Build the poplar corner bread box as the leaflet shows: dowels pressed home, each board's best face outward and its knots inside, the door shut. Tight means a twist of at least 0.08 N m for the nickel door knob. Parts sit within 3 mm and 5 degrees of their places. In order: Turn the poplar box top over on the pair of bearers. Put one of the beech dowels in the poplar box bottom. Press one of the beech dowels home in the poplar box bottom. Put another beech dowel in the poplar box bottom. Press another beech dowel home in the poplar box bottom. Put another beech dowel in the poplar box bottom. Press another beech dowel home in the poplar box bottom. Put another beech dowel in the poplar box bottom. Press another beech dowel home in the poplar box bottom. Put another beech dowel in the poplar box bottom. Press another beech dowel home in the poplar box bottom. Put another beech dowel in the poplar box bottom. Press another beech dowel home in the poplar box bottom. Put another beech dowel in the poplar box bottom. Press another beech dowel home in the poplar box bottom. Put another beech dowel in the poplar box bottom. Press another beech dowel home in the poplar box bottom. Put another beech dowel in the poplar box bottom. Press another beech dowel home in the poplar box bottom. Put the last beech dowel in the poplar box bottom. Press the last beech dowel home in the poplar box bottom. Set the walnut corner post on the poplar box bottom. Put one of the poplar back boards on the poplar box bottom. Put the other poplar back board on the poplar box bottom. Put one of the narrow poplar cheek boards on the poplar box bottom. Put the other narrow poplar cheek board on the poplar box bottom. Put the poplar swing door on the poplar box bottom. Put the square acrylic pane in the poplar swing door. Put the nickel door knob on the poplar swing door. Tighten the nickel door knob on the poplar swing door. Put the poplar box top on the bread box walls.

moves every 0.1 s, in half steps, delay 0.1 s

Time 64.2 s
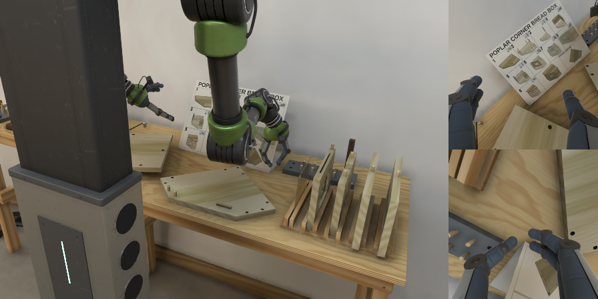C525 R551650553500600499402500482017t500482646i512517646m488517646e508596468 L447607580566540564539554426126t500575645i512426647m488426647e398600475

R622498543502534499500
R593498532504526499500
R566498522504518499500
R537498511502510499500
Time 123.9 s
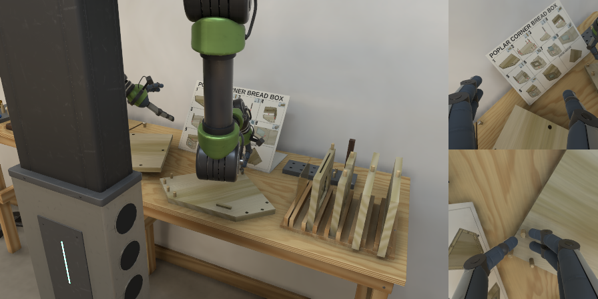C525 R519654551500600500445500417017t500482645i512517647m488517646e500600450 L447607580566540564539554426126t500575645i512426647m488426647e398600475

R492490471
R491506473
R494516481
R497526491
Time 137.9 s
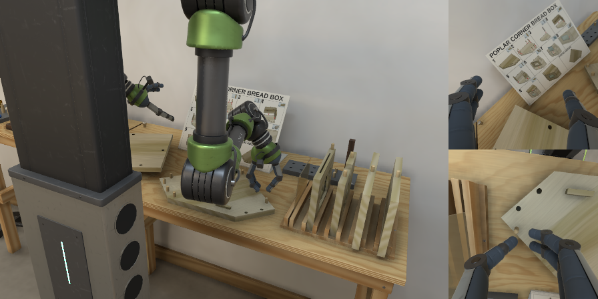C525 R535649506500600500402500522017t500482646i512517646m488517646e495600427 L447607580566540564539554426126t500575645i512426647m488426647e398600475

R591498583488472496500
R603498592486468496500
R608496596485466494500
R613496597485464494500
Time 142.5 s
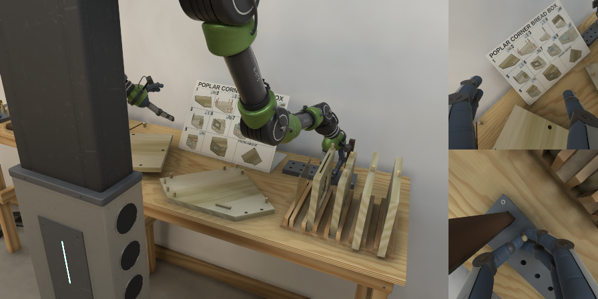C525 R602658550511599493411507456000t500492645i512511647m488505645e529587479 L447607580566540564539554426126t500575645i512426647m488426647e398600475

R499480498
R497470499
R488456496497500499500
R475448489495500497500
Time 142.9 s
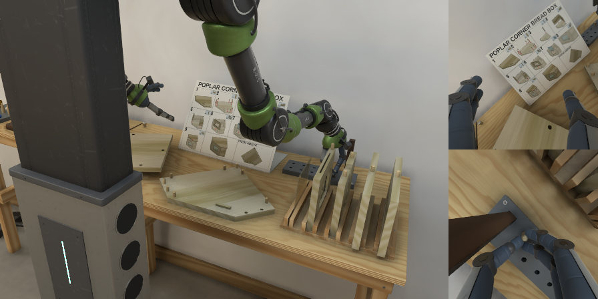C525 R602655550511599493411507456000t500492645i512511647m488505645e528587478 L447607580566540564539554426126t500575645i512426647m488426647e398600475

R446450478492502494500
R416458463489506491500
R389470447487508492500
R375480430487510492500
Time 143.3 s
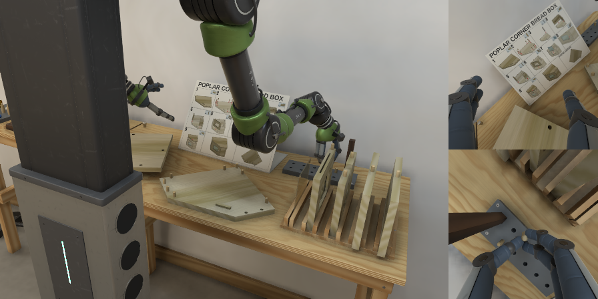C525 R594648547514598488410508457000t500492645i512511647m488505645e523590475 L447607580566540564539554426126t500575645i512426647m488426647e398600475

R371488417492510494500
R374494407496510495500
R378498400499510498500
R382500394503510501500
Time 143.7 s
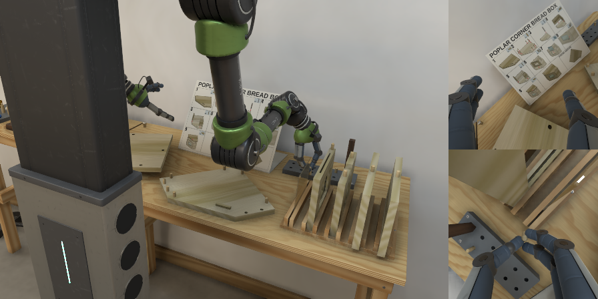C525 R574646534517597484408510461000t500492645i512511647m488505645e510597462 L447607580566540564539554426126t500575645i512426647m488426647e398600475

R385502389505510503500
R388504386506508504500
R390504385506508504500
R392506385508508506500
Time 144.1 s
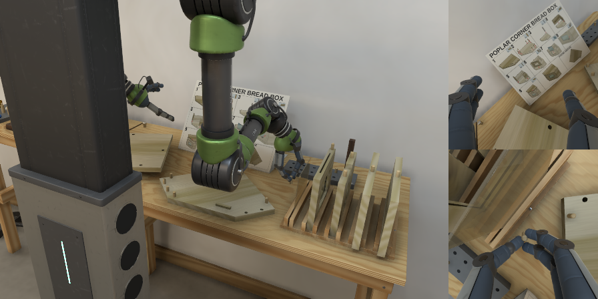C525 R553646515515598486406510466000t500492645i512511647m488505645e497601437 L447607580566540564539554426126t500575645i512426647m488426647e398600475

R393512390509508508500
R400518398507508508500
R419524417504506507500
R442528439504504505500
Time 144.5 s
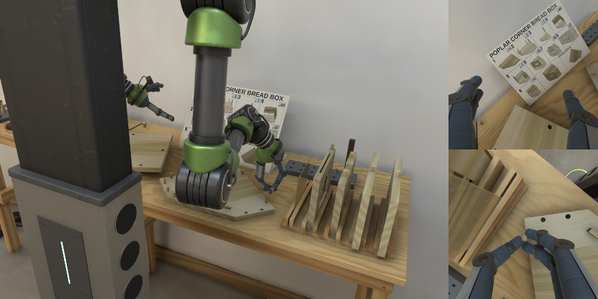C525 R539648501512599489405508470000t500492645i512511647m488505645e493599421 L447607580566539564539554426126t500575645i512426647m488426647e398600475

R465528465t500504499i500492497
R482526483
hold
hold
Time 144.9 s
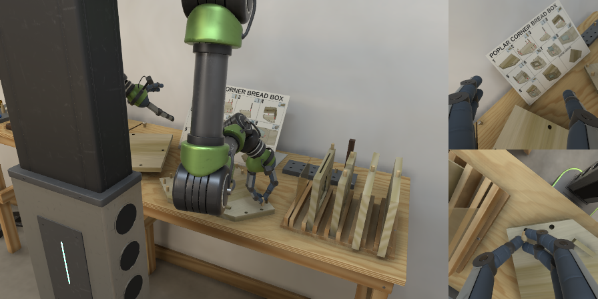C525 R533653496511599491404508471000t500492646i512511647m488505645e493596411 L447607580566540564539554426126t500575645i512426647m488426647e398600475

hold
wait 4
R499502498
R499504498
R499508498
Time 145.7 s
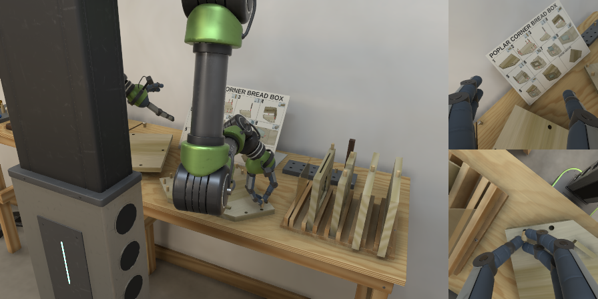C525 R533653495510599491404507471000t500492646i512511647m488505645e493596411 L447607580566540564539554426126t500575645i512426647m488426647e398600475

R499512496
R499516498
R499520498
R499520498
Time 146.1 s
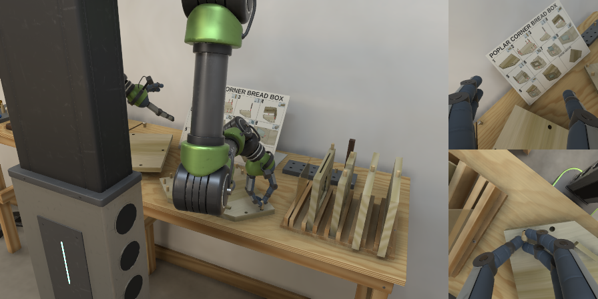C525 R533655495510599490404507471000t500492646i512511647m488505645e492596411 L447607580566540564539554426126t500575645i512426647m488426647e398600475

R499516498t500503498i500493497
R499510498t500501499i500498499
Rt500499500i500501500m500501500
Rt500498500i500503500m500503500
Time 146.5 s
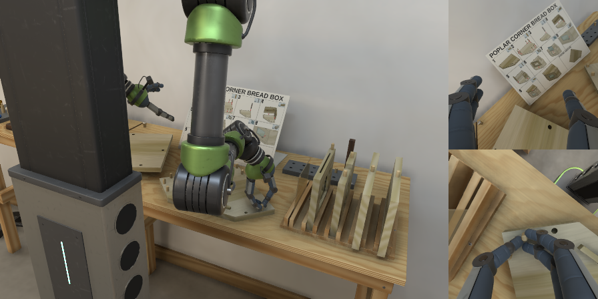C525 R533658495510599490404507471000t500491646i512512647m488505645e493596411 L447607580566540564539554426126t500575645i512426647m488426647e398600475

Rt500497500i500504500m500504500
Rt500496500i500504500m500505500
Rt500492500i500505500m500508501
Ri500502500m500508502
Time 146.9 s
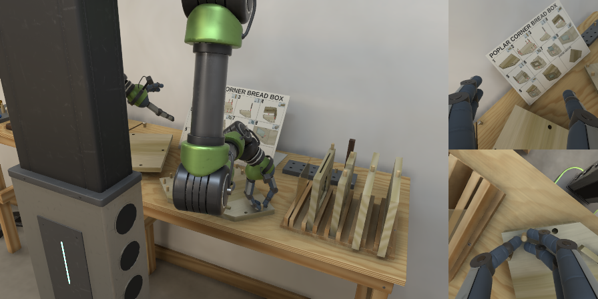C525 R533658495510599491404507471006t500488646i512515647m488508645e493596411 L447607580566540564539554426126t500575645i512426647m488426647e398600475

hold
Rm500504501
R499496498
R499484498
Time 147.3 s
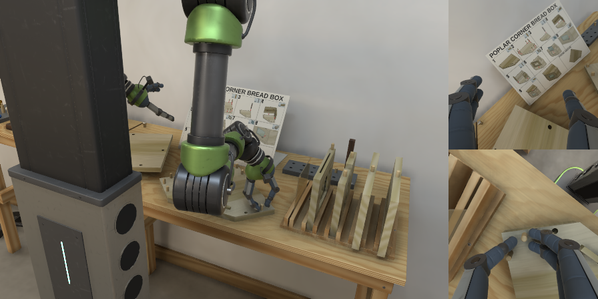C525 R533658495510599491404507471017t500482646i512517647m488515646e493596411 L447607580566540564539554426126t500575645i512426647m488426647e398600475

R499472498
R496466495
R489470493
R481480487
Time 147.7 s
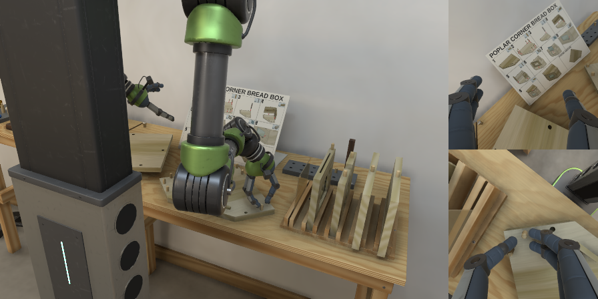C525 R533654495510599491404507471018t500482646i512517647m488517646e492596411 L447607580566540564539554426126t500575645i512426647m488426647e398600475

R476492485
R478506484
R485516488
R491526492
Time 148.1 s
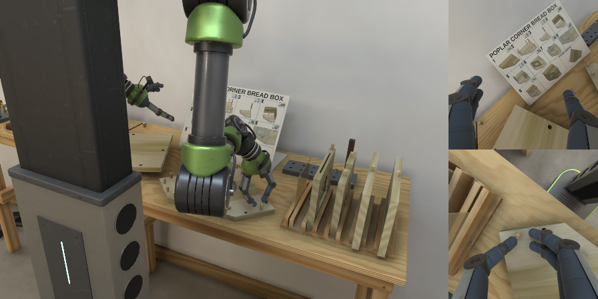C525 R529653493510599491404507471018t500482646i512517647m488517646e494595408 L447607580566540564539554426126t500575645i512426647m488426647e398600475

R497530497
R497532499
R497538497
R497538497t500500501
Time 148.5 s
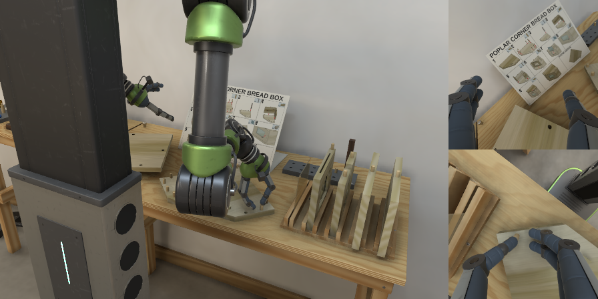C525 R529655493512599491405509472017t500482644i512517647m488517646e494595408 L447606580566539564539554426126t500575645i512426647m488426647e398600475

R497532497
R496510495t500500502
R496488495t500499503
R497470497
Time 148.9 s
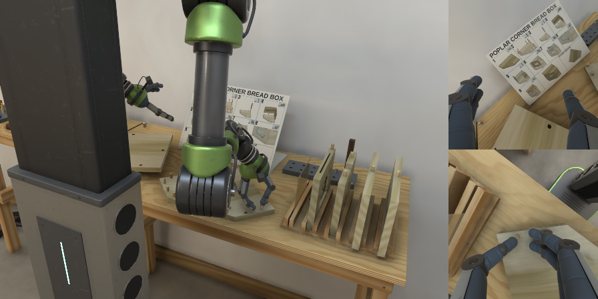C525 R529655493512599491405509472018t500481645i512517647m488517646e494595407 L447607580566539564539554426126t500575645i512426647m488426647e398600475

R499458498t500500502
R499460498
Rt500501499
hold
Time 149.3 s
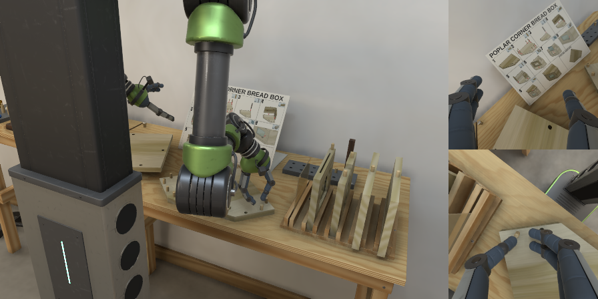C525 R529651493511599491404507471018t500481647i512517647m488517646e494595407 L447607580566540564539554426126t500575645i512426647m488426647e398600475

hold
hold
hold
R504498505505510503500
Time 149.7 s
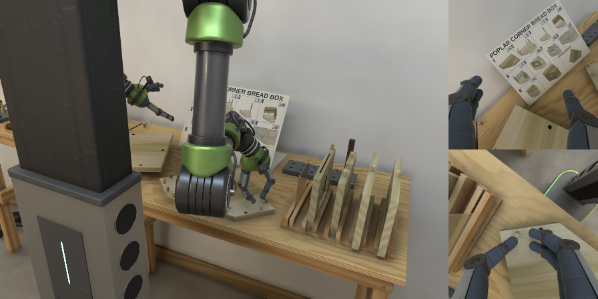C525 R529650492510599491404507471017t500482645i512517647m488517646e494595407 L447607580566540564539554426126t500575645i512426647m488426647e398600475

R510496509512522504500
R522494520522542508500
R531492530532560513500
R540492537539576514500
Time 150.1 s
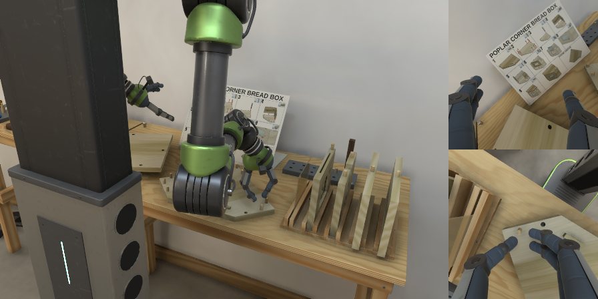C525 R531649495507600496401506485017t500482645i512517647m488517646e493595409 L447607580566540564539554426126t500575645i512426647m488426647e398600475

R544490542544586517500
R547490545546592516500
R547490545546594516500
R547490545546594516500
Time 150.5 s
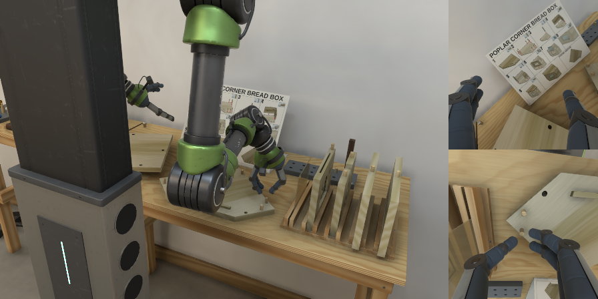C525 R537648502501598518405495531017t500482645i512517647m488517646e490597415 L447607580566540564539554426126t500575645i512426647m488426647e398600475

R547490545546594516500
R548492543546594516500
R548492543546594516500
R548492543546594516500
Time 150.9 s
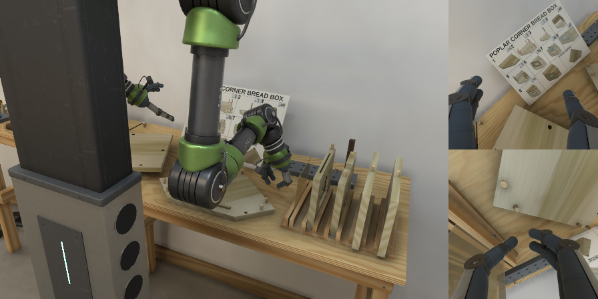C525 R545647510508591540433475570017t500482645i512517647m488517646e490599422 L447607580566540564539554426126t500575645i512426647m488426647e398600475

R546494544544594517500
R548496543544596517500
R548496543542596518500
R552496542542596518500
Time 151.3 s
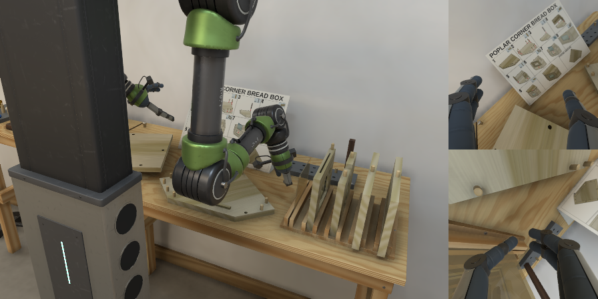C525 R553646517525581553477451584017t500482645i512517647m488517646e491600427 L447607580566540564539554426126t500575645i512426647m488426647e398600475

R553496543540596518500
R555498543540598518500
R555500543538598519500
R557500544538598519500
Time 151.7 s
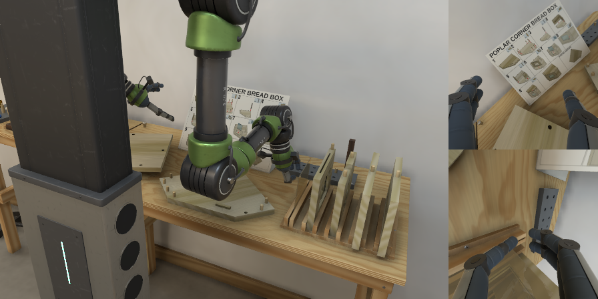C525 R562645524546572552524434571017t500482645i512517647m488517646e495600434 L447607580566540564539554426126t500575645i512426647m488426647e398600475

R557502544538598519500
R559502543537598521500
R557504544535598522500
R558504546535598524500
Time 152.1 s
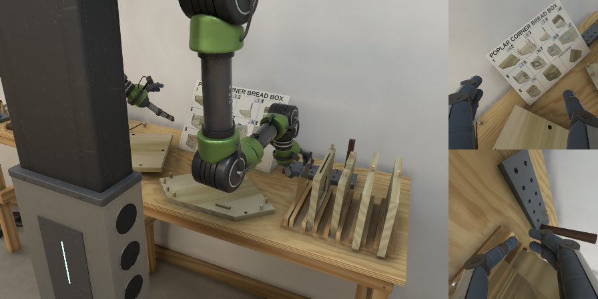C525 R571646531562569537560427533017t500482645i512517647m488517646e500601442 L447607580566540564539554426126t500575645i512426647m488426647e398600475

R558504548535596524500
R558504548534596526500
R556502547534596526500
R556502547533598529500
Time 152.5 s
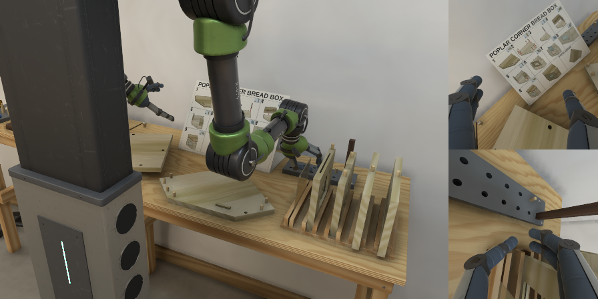C525 R581647539567572515574435484017t500482645i512517647m488517646e508599454 L447607580566540564539554426126t500575645i512426647m488426647e398600475

R553502545533598529500
R551502544534596531500
R550502542534596531500
R549502540532596533500
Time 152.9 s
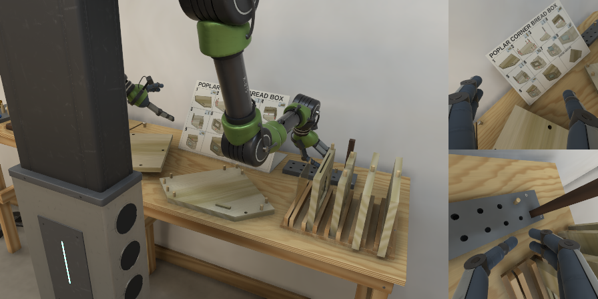C525 R590648545558582495561453436017t500482645i512517647m488517646e517595465 L447607580566540564539554426126t500575645i512426647m488426647e398600475

R547500539533594535500
R546502537533594535500
R545502533536594537500
R544504531536592537500
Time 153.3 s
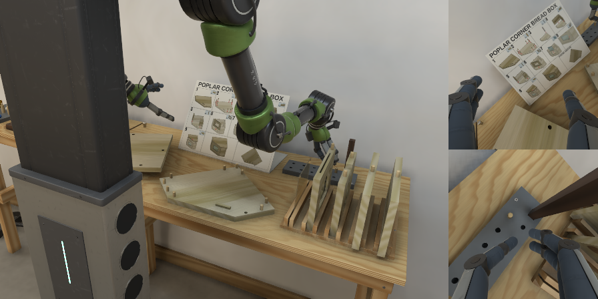C525 R597649551536592486526475407017t500482645i512517647m488517646e526589474 L447607580566540564539554426126t500575645i512426647m488426647e398600475

R542506530536590538500
R539506527533584535500
R535506522530574532500
R527504516523558526500
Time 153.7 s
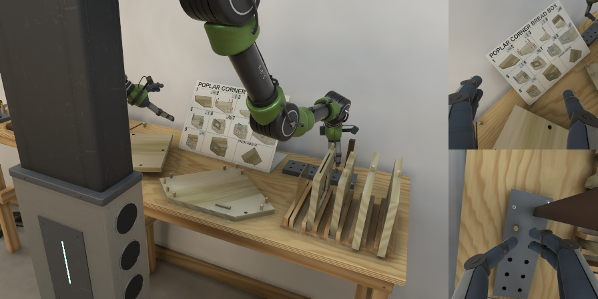C525 R603650556511599492482494402017t500482645i512517647m488517646e535584480 L447607580566540564539554426126t500575645i512426647m488426647e398600475

R518502509516540518500
R508500506510522509500
hold
hold
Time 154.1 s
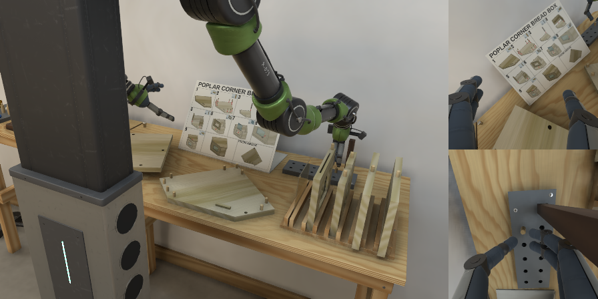C525 R606651559500600500461500408017t500482645i512517647m488517646e539581481 L447607580566540564539554426126t500575645i512426647m488426647e398600475

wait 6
R497498497
hold
hold
hold
R497502499
R497508499
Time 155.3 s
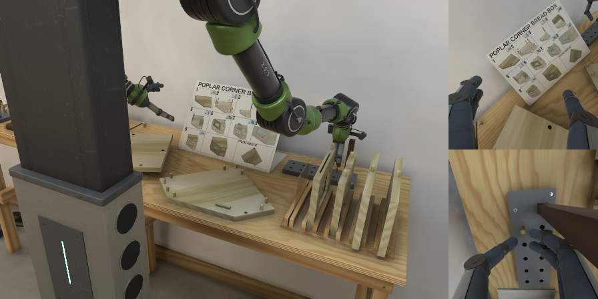C525 R606651558500600500460500408017t500482645i512517647m488517646e539581481 L447607580566540564539554426126t500575645i512426647m488426647e398600475

R497520499
R497530497500502500500
R499534496
R499530496
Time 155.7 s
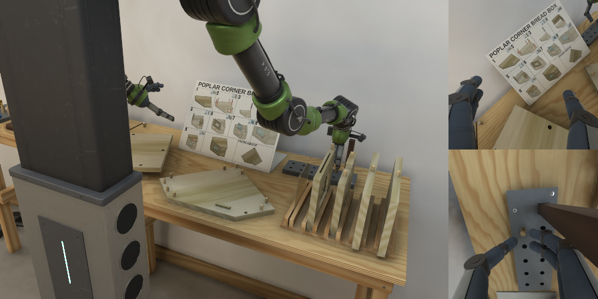C525 R606653558500600500460500408017t500482645i512517647m488517646e539580481 L447607580566540564539554426126t500575645i512426647m488426647e398600475

R499518498500500500500
hold
hold
Rt500504500i500494499m500496500
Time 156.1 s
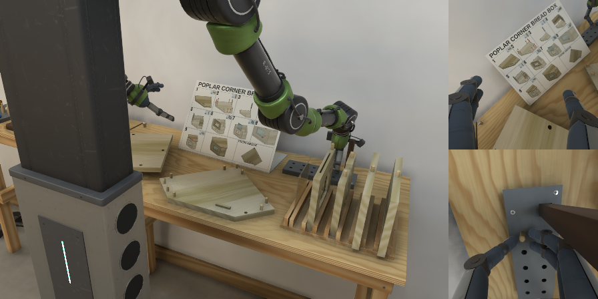C525 R606657558500600500460500408017t500482645i512517647m488517646e540579482 L447607580566540564539554426126t500575645i512426647m488426647e398600475

Rt500505500m500495500
Rt500505500i500494499
Rt500505500i500495500m500495500
Rt500505500i500496500m500495500
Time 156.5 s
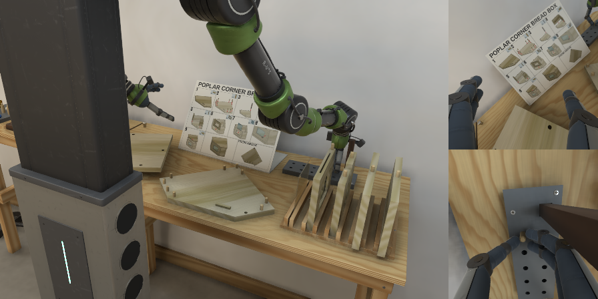C525 R606658558500600500460500408008t500487645i512512646m488513646e540579482 L447607580566540564539554426126t500575645i512426647m488426647e398600475

Rt500505500i500496500m500495500
Rt500499500i500501500m500495500
Rt500502499i500498499m500499500
Rt500505498i500496498m500498499
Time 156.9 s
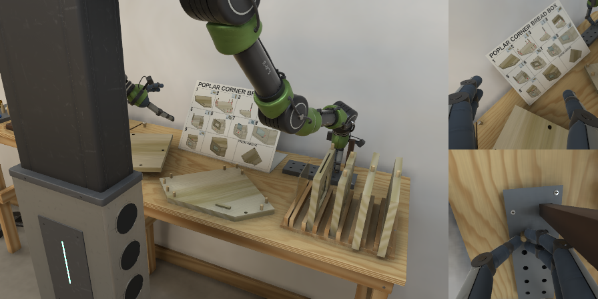C525 R606657558500600500460500408002t500489646i512511647m488507647e540579482 L447607580566540564539554426126t500575645i512426647m488426647e398600475

Rt500507497i500494498m500498498
hold
Rt500505498
Ri500493498
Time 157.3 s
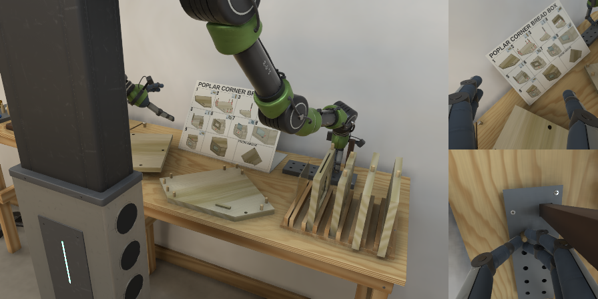C525 R606658558500600500460500408000t500491645i512511647m488505645e540579482 L447607580566540564539554426126t500575645i512426647m488426647e398600475

Rt500504499
hold
hold
R497494499
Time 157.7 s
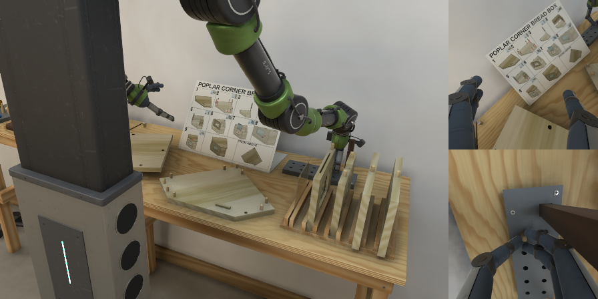C525 R606658558500600500460500408000t500491645i512511647m488505645e540579482 L447607580566540564539554426126t500575645i512426647m488426647e398600475

R497490499
R497478499
R497468499500498500500
R494456496499492498500
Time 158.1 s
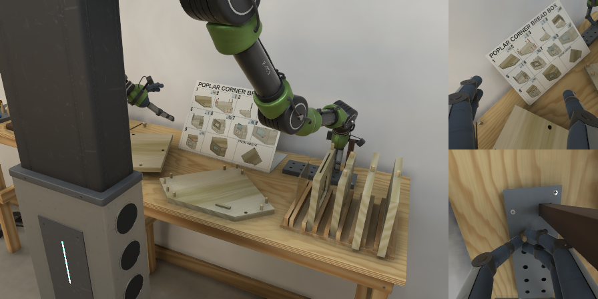C525 R606657558500600500460500408000t500491645i512511647m488505645e540580482 L447607580566540564539554426126t500575645i512426647m488426647e398600475

R486450490496480495500
R471456482490460489500
R456468475484438482500
R444480466478418478500
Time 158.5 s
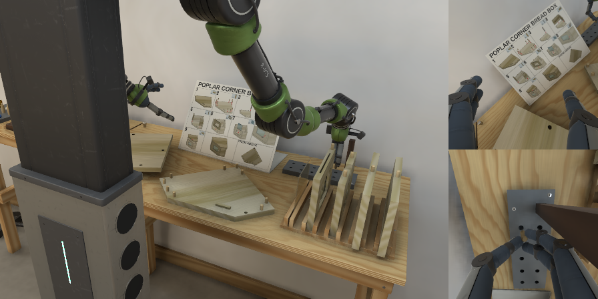C525 R604650557502600498468499405000t500491645i512511647m488505645e538582480 L447607580566540564539554426126t500575645i512426647m488426647e398600475

R437488462477406474500
R433492459477402474500
R432496455477400474500
R430496454477398474500
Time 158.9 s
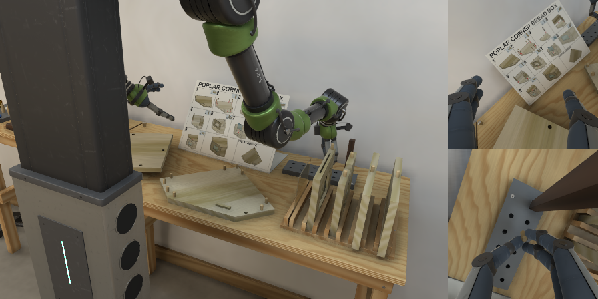C525 R596647552518598491513488402000t500491645i512511647m488505645e530588475 L447607580566540564539554426126t500575645i512426647m488426647e398600475

R429498452477398474500
R431498452477398474500
R431498452477398474500
R433498451477396476500i500492497
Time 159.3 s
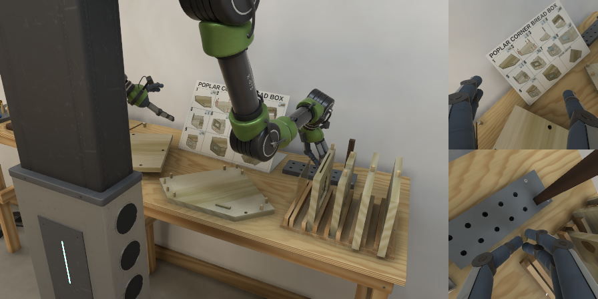C525 R585647545537593494560471425000t500491645i512511647m488505645e521594467 L447607580566540564539554426126t500575645i512426647m488426647e398600475

R433498451477396476500
R432500449477396476500
R432500449478398478500
R433500446478398478500
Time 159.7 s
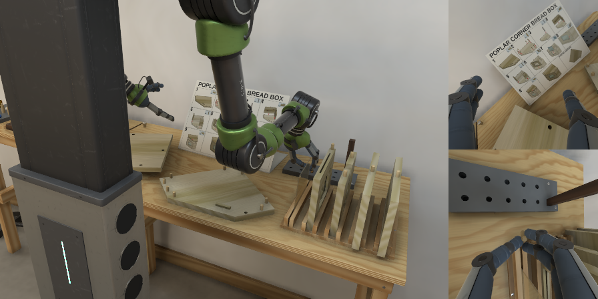C525 R575647537549587508584454472000t500491645i512511647m488505645e512598458 L447607580566540564539554426126t500575645i512426647m488426647e398600475

R435502446478398478500
R435502446476396479500
R435504446476396479500
R435502446475396481500
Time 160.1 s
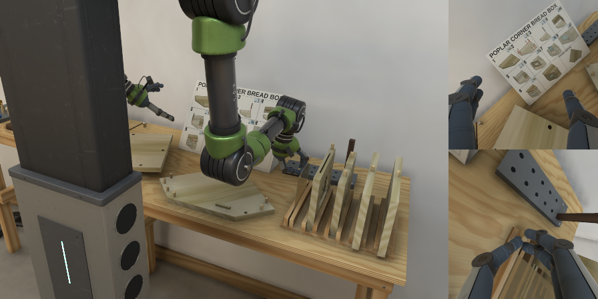C525 R565647530551582526579444525000t500491645i512511647m488505645e504600448 L447607580566540564539554426126t500575645i512426647m488426647e398600475

R435502446475398481500
R436500448473398484500
R436500448471398484500
R438500447470396485500
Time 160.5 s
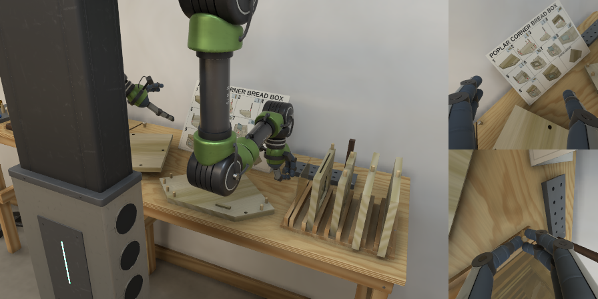C525 R555647522540582541546444569000t500491645i512511647m488505645e497601437 L447607580566540564539554426126t500575645i512426647m488426647e398600475

R438500447468396486500
R439498445466398488500
R439498445465398489500
R441498444465398489500
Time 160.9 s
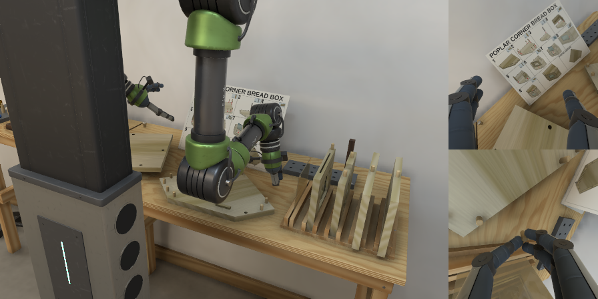C525 R545647514523587544496455589000t500491645i512511647m488505645e493600429 L447607580566540564539554426126t500575645i512426647m488426647e398600475

R441498444465398489500
R443500443464398487500
R443500443462400487500
R445502443462400487500t500503499i500492496
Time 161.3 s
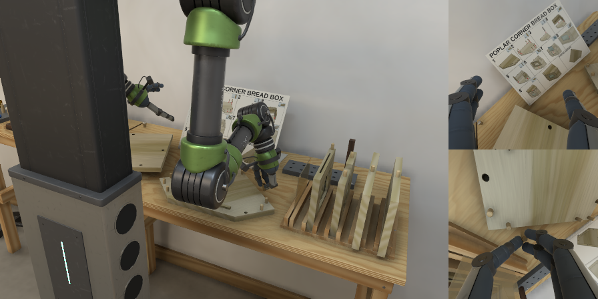C525 R535647506506594534446474580000t500491645i512511647m488505645e491598421 L447607580566540564539554426126t500575645i512426647m488426647e398600475

R447502444463400489500
R450504445463402489500
R452508446465406489500
R460514456472424491500
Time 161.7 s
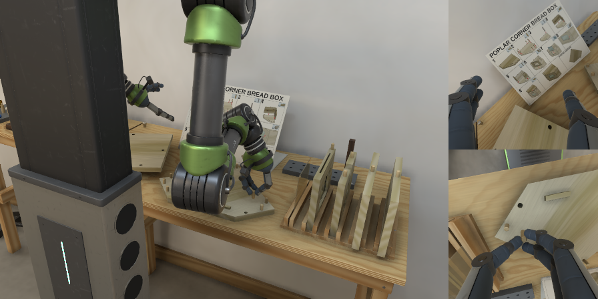C525 R526648497498599515410492543000t500491646i512510646m488505645e492596412 L447607580566540564539554426126t500575645i512426647m488426647e398600475

R472522467479444494500
R483524480489466498500
R490522491
R496516495
